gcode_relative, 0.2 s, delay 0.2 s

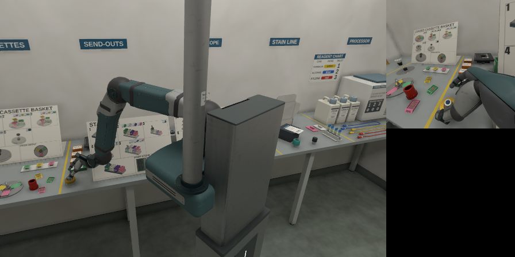R 677 277 63, 30 68 -67, 92 -40 -1, 43, tips 15 7 125, 15 86 125, 7 44 74. Base. Camera -442 553 796, 64 -63 -43, -69 -72 3

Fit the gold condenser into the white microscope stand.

G91 G1 X-0.2 Y0.5 Z-13.1 A0.0 B0.0 C0.0 S42.0
